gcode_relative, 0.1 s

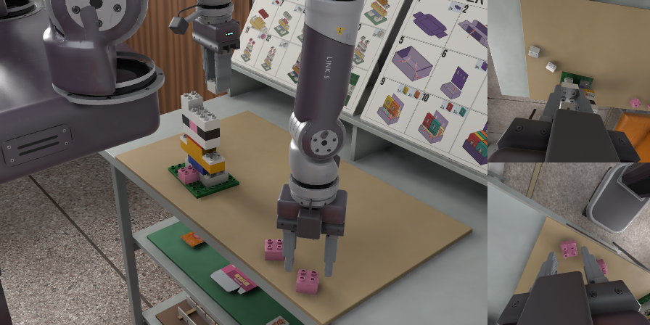R 291 -312 57, 0 0 -100, -64 77 0, 48. L 419 92 192, 2 0 -100, -7 -100 0, 30. Base. Camera -222 -811 639, 53 68 -50, 79 -62 -1

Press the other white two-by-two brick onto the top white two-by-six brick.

T2 G91 G1 X-16.3 Y-15.9 Z8.3 A0.2 B0.1 C-0.6 S0.1
